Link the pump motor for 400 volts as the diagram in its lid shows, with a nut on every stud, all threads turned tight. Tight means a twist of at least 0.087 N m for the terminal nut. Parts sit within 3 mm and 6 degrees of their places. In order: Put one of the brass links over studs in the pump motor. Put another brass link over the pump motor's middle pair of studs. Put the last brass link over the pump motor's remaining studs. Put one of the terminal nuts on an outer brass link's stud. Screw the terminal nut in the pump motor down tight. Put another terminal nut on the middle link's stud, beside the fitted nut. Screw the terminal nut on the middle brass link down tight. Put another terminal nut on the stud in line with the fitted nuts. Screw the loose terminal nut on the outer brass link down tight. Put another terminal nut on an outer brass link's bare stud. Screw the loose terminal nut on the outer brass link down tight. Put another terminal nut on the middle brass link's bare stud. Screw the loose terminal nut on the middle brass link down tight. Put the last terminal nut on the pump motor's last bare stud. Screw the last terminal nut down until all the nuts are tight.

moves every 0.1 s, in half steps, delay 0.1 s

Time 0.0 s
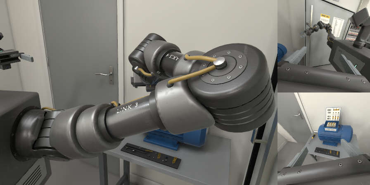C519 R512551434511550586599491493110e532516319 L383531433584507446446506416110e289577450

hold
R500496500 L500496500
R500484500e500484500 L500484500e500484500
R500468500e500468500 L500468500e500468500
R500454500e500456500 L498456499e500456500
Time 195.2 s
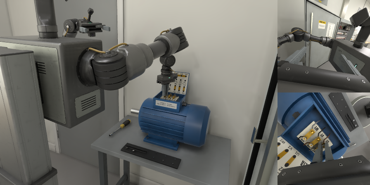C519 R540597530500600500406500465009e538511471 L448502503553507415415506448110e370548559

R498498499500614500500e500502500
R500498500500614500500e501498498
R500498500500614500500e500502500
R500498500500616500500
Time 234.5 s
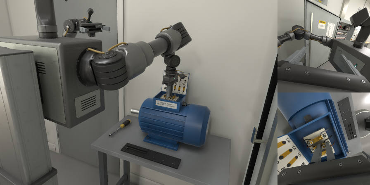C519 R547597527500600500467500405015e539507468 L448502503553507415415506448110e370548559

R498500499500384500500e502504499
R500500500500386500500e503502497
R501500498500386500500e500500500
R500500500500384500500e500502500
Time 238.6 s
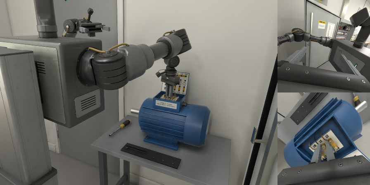C519 R547597527500600500428500569015e541511468 L447502503553507415415506448110e370548559

R499498498500388500500
R499498498500388500500
R502500501500390500500e499492498
R500500500500390500500
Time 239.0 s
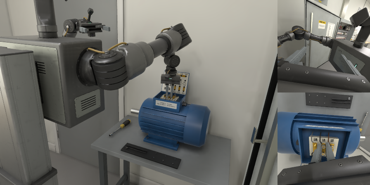C519 R546597527500600500400500495015e539507468 L447502503553507415415506448110e370548559

R500502500500390500500e500502500
R500500500500390500500
R500500500500390500500e502504499
R500498500500388500500e502504499
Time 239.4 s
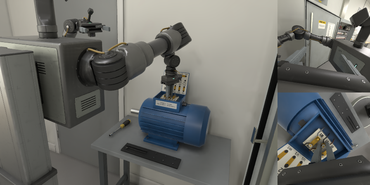C519 R547597527500600500434500425015e539507468 L448502503553507415415506448110e370548559

R501500498500388500500e505506497
R501500498500388500500
R500500500500390500500e498496501
R500498500500390500500e500502500
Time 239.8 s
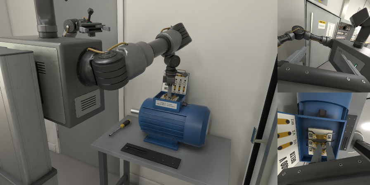C519 R547597527500600500518500402015e539507468 L448502503553507415415506448110e370548559

R500500500500388500500
R500500500500388500500e500500500
R500500500500390500500e502504499
R500500500500390500500e502506501
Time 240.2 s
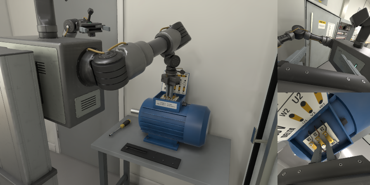C519 R547597527500600500578500437015e539507468 L448502503553507415415506448110e370548559

R500500500500388500500
R500498500500388500500e501498498
R498498499500388500500e503502497
R498500499500388500500e502504499
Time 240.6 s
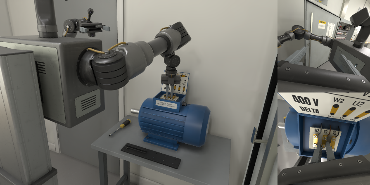C519 R547597527500600500599500513015e539507468 L447502503553507415415506448110e370548559

R501500498500390500500
R502500499500390500500e502502499
R500500500500396500485
R500500500499432502500
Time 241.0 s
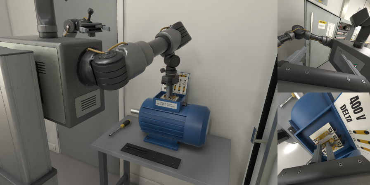C519 R547597527500600500560500580015e539507468 L448502503553507415415506448110e370548559

R500498500500470500500
hold
hold
hold
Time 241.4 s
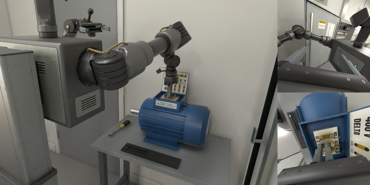C519 R547597527500600500541500591009e539506468 L448502503553507415415506448110e370548559

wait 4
R499496498
hold
hold
hold
R499496498500546500500
R499496498499592502500
R499496498499614502500
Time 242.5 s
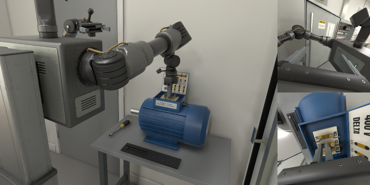C519 R547597527500600500559500581009e540508468 L448502503553507415415506448110e370548559

R499496498500618500500
R499496498500616500500e504512499
R499496498500614500500e500500500
R499496498500614500500
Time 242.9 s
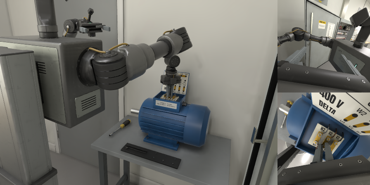C519 R547597527500600500600500509009e541511468 L448502503553507415415506448110e370548559

R499496498500614500500e499500502
R499496498500614500500e498494501
R499496498500616500500e500498500
R499496498500618500500e499500502
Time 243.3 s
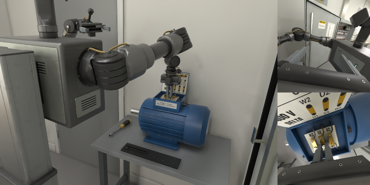C519 R547597527500600500574500432009e541512468 L448502503553507415415506448110e370548559

R499496498500614500500e497496503
R499496498500614500500e498494501
R499496498500616500500e497496503
R499496498500616500500e499500502
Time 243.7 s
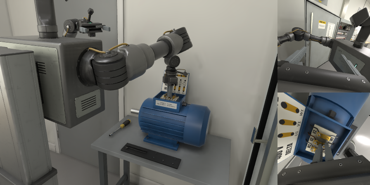C519 R547597527500600500499500400009e541511468 L448502503553507415415506448110e370548559

R499496498500616500500e499502502
R499496498499616502500e497498503
R499496498499614502500e498496501
R499496498500614500500
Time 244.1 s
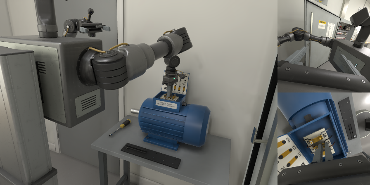C519 R547597527500600500419500442009e541511468 L448502503553507415415506448110e370548559

R499496498500616500500e500498500
R499496498500616500500e498492499
R499496498500612500500
R499496498500592500500e500500500
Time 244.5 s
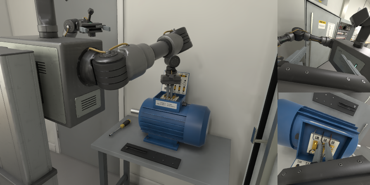C519 R547597527500600500401500511009e541512468 L448502503553507415415506448110e370548559

R499496498499566502500
R499496498500536500500
R499496498500514500500
hold
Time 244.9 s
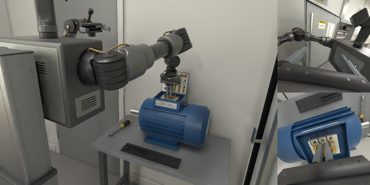C519 R547597527500600500413500549009e541512468 L448502503553507415415506448110e370548559

hold
R499496498500500500510
R499496498500500500506
hold
hold
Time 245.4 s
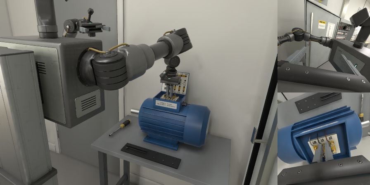C519 R547597527500600500413500549015e541512467 L448502503553507415415506448110e370548559

R496488499
R495472497502498501500
R481460485507492498500e521462468
R457462466512482493500
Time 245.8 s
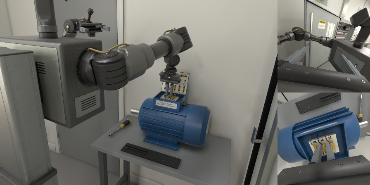C519 R545592526501600502412500547015e543508464 L448502503553507415415506448110e370548559

R437470450519474491500
R428482444521470489500
R424494443521470489504
R420508442520470489500e522494464
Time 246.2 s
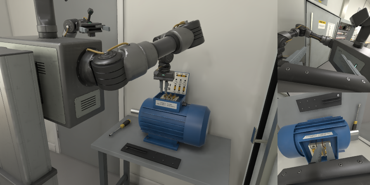C519 R533588516507599515405501531015e553503451 L448502502553507415415506448110e370548559

R419524446518470488500e510502486
R417544445513472489500e499516510
R420562450508474492500
R425574455505478495500
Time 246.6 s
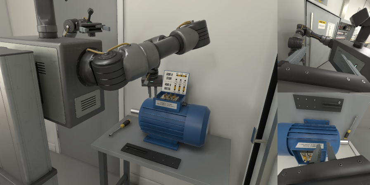C519 R514596503510595530401508509019e553506452 L447502503553507415415506448110e370548559

R433584464502482499500
R438590469500484500500
R442594470498488501500e473580547
R444598471495492503500e469582546
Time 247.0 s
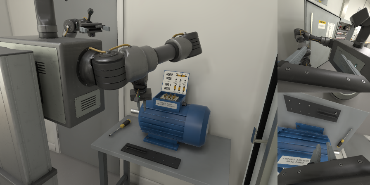C519 R500615496508595531400509498019e548521463 L448502503553507415415506448110e370548559

R447600474490500506500
R450600478487508509500
R456598480483516510500
R461594483481524509500
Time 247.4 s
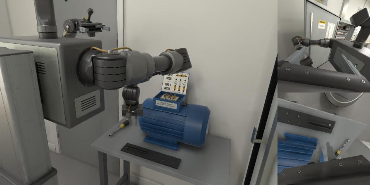C519 R490636492504597522400503502019e541540469 L448502503553507415415506448110e370548559

R468582487479530509500e467566514
R475572491477532508500e470554511
R483556495480530507500e475540508
R487546494484526506500e480532505
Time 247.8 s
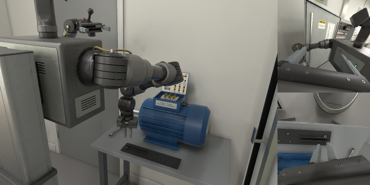C519 R485651490502600508402500521019e535552472 L447502503553507415415506448110e370548559

R490530497489518503500e484522504
R495520497494512500500
R496510499496506501500
hold
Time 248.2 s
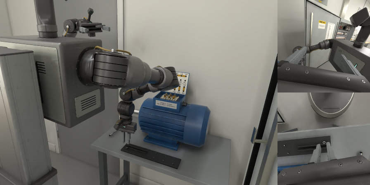C519 R483657489500600500406500533019e532556472 L448502503553507415415506448110e370548559

R500500500500500500500
hold
hold
hold
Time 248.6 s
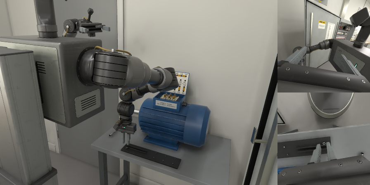C519 R483657489500600500406500533019e532556472 L448502503553507415415506448110e370548559

hold
R501500502
hold
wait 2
R500516500e500522492
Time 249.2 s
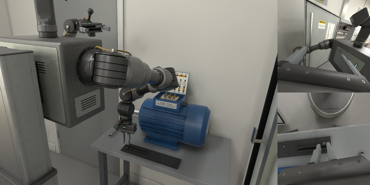C519 R483657489500600500406500533019e532556472 L448502503553507415415506448110e370548559

R500532500e500542484
R501540498e496546482
R500536500e495532488
R500530500e493520494
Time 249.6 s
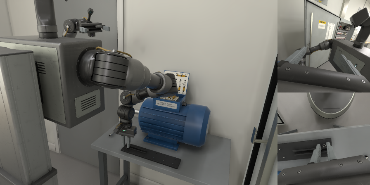C519 R483665489500600500406500533019e532564469 L448502503553507415415506448110e370548559

R500522500
R500512500
R500506500
hold
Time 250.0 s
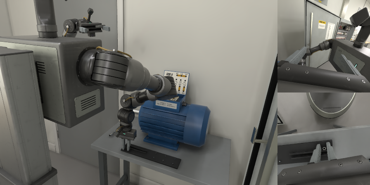C519 R483667489500600500406500533019e531566469 L448502503553507415415506448110e370548559

hold
R500500500500500500488
hold
hold
hold
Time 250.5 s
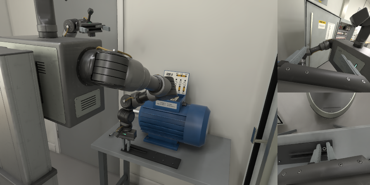C519 R483668489500600500406500533011e531566469 L448502503553507415415506448110e370548559

hold
R498500499500500500496
R498500499500500500504
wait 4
R502478499500498500500
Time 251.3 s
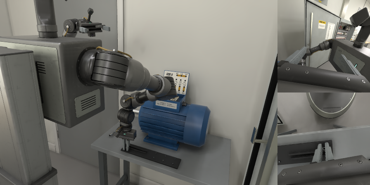C519 R483668489500600500406500533010e531566469 L448502503553507415415506448110e370548559

R502454499502494499500
R508434502509484498500
R514422502516476496500
R520420503520472495500e533436499
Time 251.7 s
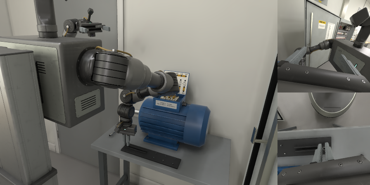C519 R485653490501600508402500521010e535558469 L447502503553507415415506448110e370548559

R522424504520470493500
R525426507521468491500
R529424508520466489500
R537418510518466488500
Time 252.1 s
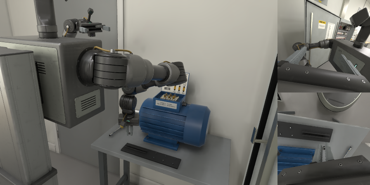C519 R490639491504597522400504500010e542545467 L448502503553507415415506448110e370548559

R544412514514466487500
R553406518508468486500e533410476
R556404521504470485500
R560404522502470484500
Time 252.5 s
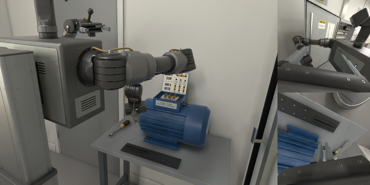C519 R500619494507595530404515477010e549527462 L448502503553507415415506448110e370548559

R564408523500472485500
R568412524495472486500
R571414529493472486500e521430452
R576422534491470487500e516438455
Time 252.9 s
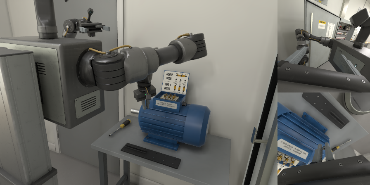C519 R514600499510595530413523457010e555512451 L448502503553507415415506448110e370548559

R580432540489468489500
R584448543486466492500
R585464545483466493500
R587482548480466497500
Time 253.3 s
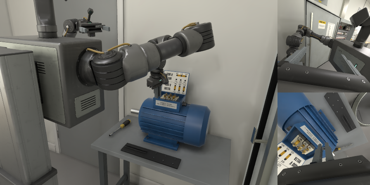C519 R534588509509597521429521433010e557505445 L448502503553507415415506447110e370548559

R584498549479468501500
R582506551479468503500e469496548
R574510549479468503500
R560512541481472503500
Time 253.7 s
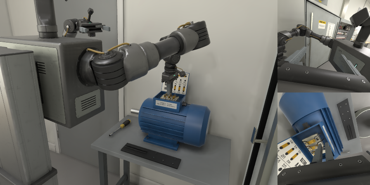C519 R549589518503600508444509418010e551504454 L448502503553507415415506447110e370548559

R542516530485478502500
R522516518491486502500
R510512511495492503500
R503508503
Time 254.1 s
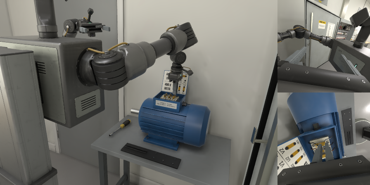C519 R554592523500600500454500411010e544507464 L448502503553507415415506448110e370548559

hold
hold
hold
R500506500
R500512500
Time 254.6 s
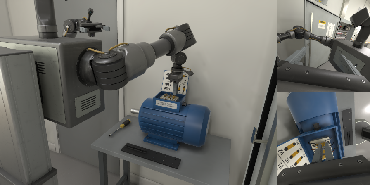C519 R555593523500600500454500411010e544508464 L448502503553507415415506448110e370548559

R500514500
R500512500
R500510500
R500510500
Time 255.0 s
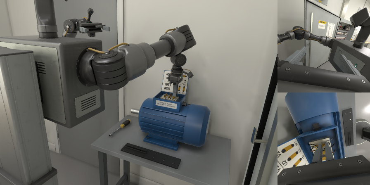C519 R555595523500600500454500411010e544510464 L448502503553507415415506448110e370548559

R500508500
hold
R500504500
hold
